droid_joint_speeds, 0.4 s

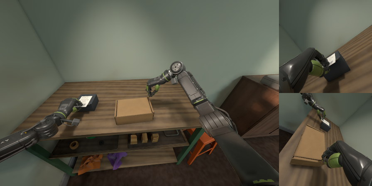R joints 68 17 -35 66 79 -90 -44, 581 -73 136, 1 12 -99, 20 97 12, 0, tips 15 43 124, 21 53 125, 4 49 125, -13 51 122, -27 53 109. L joints 23 80 -42 117 -16 -37 97, 535 384 84, 67 4 -74, -74 -4 -67, 5, tips 15 -35 125, 21 -53 126, 4 -55 125, -13 -51 122, -28 -51 110. Torso joints 349. Base. Head 0 37. Camera 108 1 511, 80 0 -61, 0 -100 0

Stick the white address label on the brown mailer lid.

[-0.01, 0.07, 0.01, 0.07, -0.02, -0.02, 0.04, 1.00, 0.000, 0.000, 0.000, 0.000, 0.000, 0.000, 0.000, 0.000, 0.000, 0.000, 0.000, 0.000, 0.000, 0.000, 0.000, 0.11, 0.11, 0.03, 0.10, 0.27, -0.02, -0.15, 1.00, 0.000, -0.007, -0.002, 0.001, 0.007, -0.002, 0.000, 0.000, 0.000, 0.000, 0.003, 0.001, 0.000, 0.000, 0.000, 0.000, 0.000, 0.000, 0.000, 0.00, 0.00]
